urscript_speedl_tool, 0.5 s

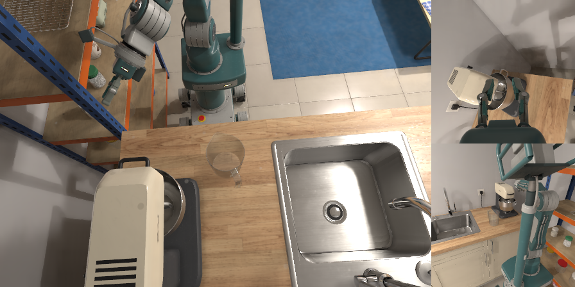R -287 489 304, -59 43 -68, -39 58 71, 32. Base. Camera 1775, -6 93 35, 100 7 0

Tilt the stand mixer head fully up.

speedl(in_tool([-0.055, -0.022, 0.000, 0.16, -0.49, 0.50]), a=5)
rq_move(139)
set_base([0.000, 0.000, 0.000])
